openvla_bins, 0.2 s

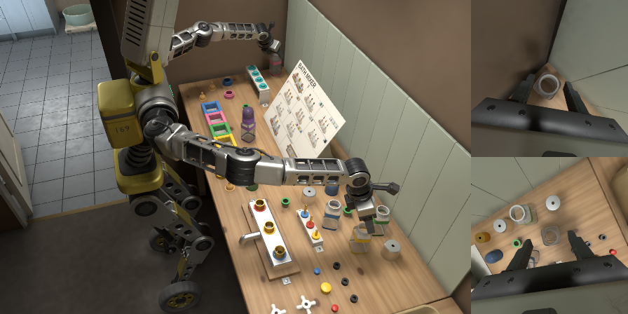R 385 179 1125, 37 67 65, 0 69 -72, 70. L 200 -510 1912, 41 25 88, 76 43 -48, 58. Base. Camera 1076, -3 -72 -69

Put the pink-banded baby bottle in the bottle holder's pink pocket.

128 128 128 128 128 128 162 128 131 131 128 129 129 79 128 128 128
